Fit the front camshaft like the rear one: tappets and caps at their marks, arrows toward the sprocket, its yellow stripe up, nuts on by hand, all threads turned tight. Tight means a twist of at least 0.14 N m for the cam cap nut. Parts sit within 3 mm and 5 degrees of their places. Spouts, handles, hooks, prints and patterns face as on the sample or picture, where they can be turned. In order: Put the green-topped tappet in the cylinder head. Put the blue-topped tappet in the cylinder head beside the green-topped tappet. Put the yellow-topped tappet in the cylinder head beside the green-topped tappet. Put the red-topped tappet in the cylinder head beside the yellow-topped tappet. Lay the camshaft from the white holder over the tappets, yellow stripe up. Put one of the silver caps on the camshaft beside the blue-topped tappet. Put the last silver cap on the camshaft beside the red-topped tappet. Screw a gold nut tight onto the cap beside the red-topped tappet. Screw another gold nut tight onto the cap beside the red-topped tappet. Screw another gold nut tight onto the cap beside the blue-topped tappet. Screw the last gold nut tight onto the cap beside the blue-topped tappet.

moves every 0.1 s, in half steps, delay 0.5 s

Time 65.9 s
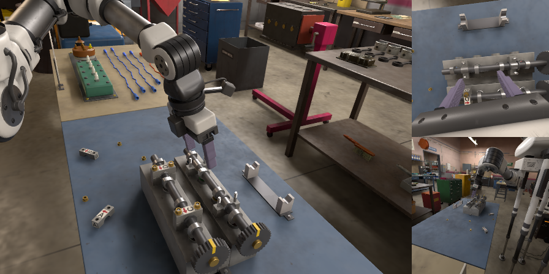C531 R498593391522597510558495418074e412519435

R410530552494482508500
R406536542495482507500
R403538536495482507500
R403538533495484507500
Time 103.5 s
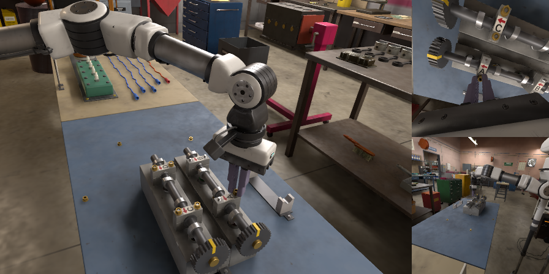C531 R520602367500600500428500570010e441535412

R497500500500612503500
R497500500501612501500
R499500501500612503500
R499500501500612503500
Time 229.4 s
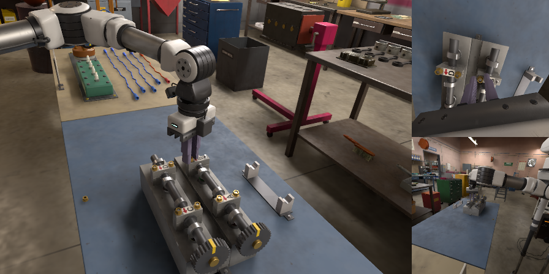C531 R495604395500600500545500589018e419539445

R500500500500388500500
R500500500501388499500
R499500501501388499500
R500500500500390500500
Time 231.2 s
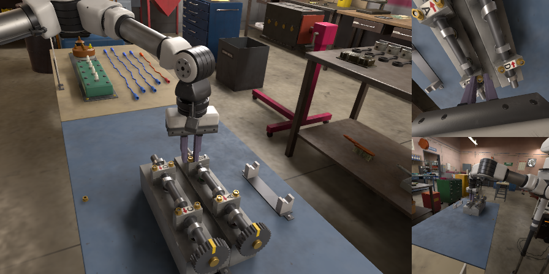C531 R495604395500600500403500475012e419530444

R497502500499590501500
R497502500500608503500
R497502500500612503500
R497502500500614503500
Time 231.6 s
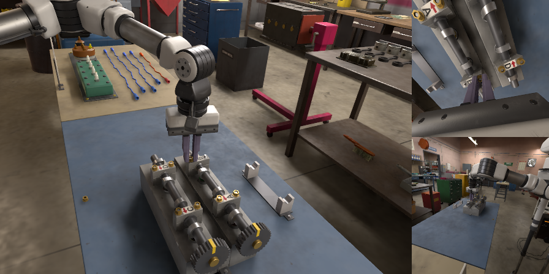C531 R495603395500600500402500479010e419531444

R497502500500614503500
R497502500500612503500
R496502501500612503500
R496502501500614503500
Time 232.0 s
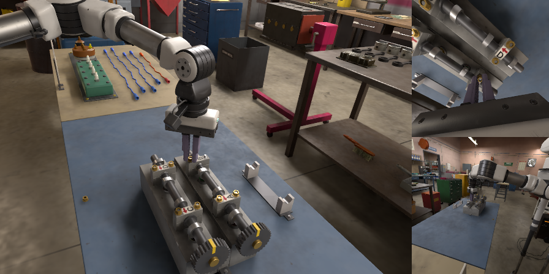C531 R495603395500600500409500542010e419534444

R496502501500614503500
R496502501500612503500
R497502503501612501500
R497502503501614501500
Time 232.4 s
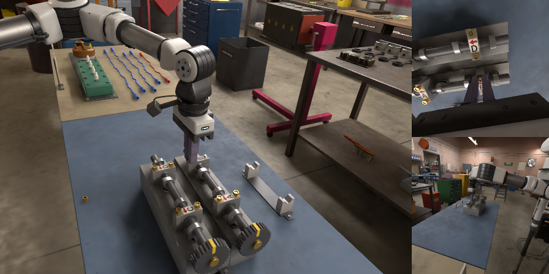C531 R495604395500600500470500595010e419536445

R497502503501614501500
R497502503501612501500
R497502503501612501500
R497502503501612501500
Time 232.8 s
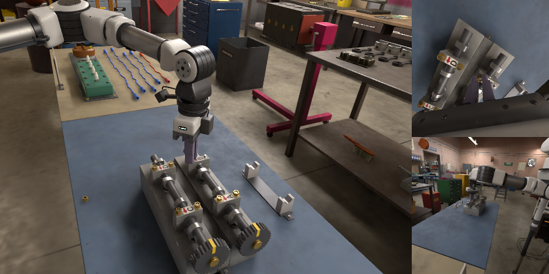C531 R495604395501600500551500586010e419539445

R498502504501614501500
R498502504501614501500
R500502503501610501500
R500502503501596501500
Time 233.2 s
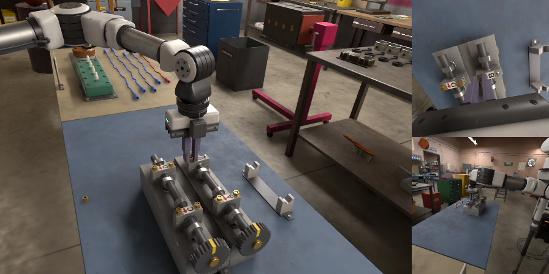C531 R495604395501600500598499520010e419540446

R500502503500578500500
R500502503500546500500
R499502501501520501500
hold
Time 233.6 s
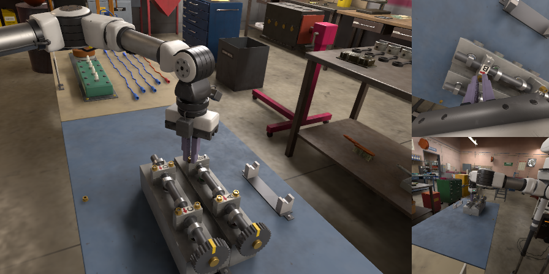C531 R495604395500600500581499441010e419542446

hold
R499502501500504500521
hold
hold
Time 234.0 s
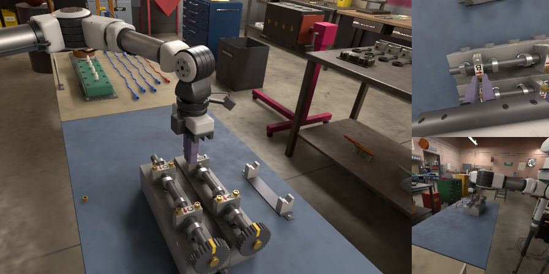C531 R495604395500600499548499412010e419543446

hold
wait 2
R500496500
R500480500
R494464500501494499500
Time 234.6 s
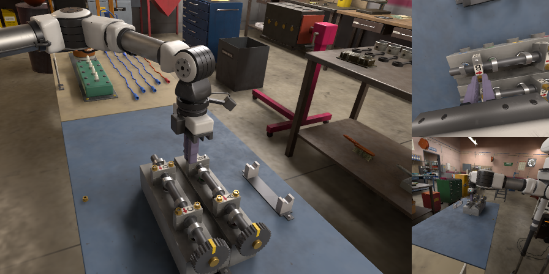C531 R495604395500600499547499412020e419543446

R473464497501472499500e484484512
R454476493500448500500
R441486494500436500500
R437492493500432500500
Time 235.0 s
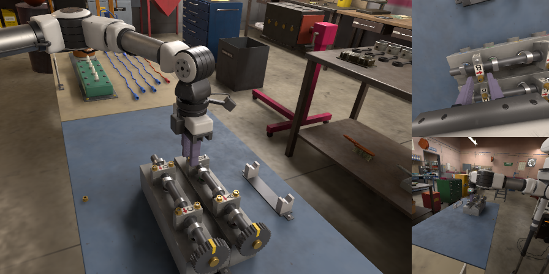C531 R495603395500600500546500411031e419542446

R438496491499432501500
R438498491499432501500
R437502493500432500500
R437508493501432501500
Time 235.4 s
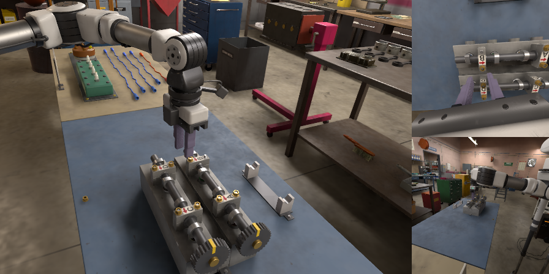C531 R488597395501600500568500427031e414538450

R438516491501430501500
R438524491500430500500
R437532493499432501500e468508521
R437540493499432501500
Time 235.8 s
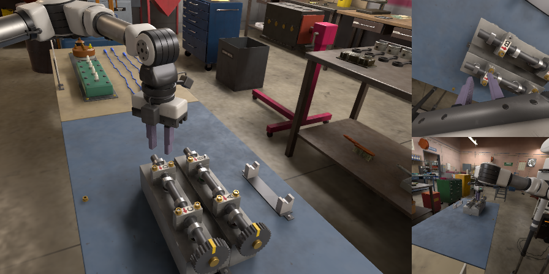C531 R474596393501600500595499469031e406535455

R438548491500432500500
R438552491500432500500
R437552493500430500500
R437552493500430500500
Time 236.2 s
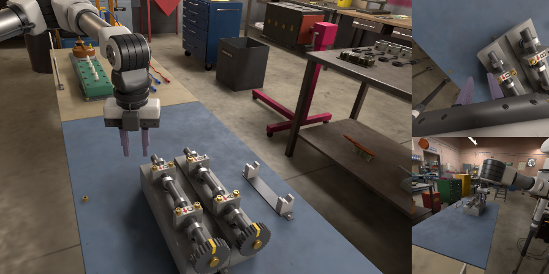C531 R461600391500600501598500520031e399534459

R438552491500434500500
R444548492500438500500e484530509
R456536494500452500500
R472524496500468500500
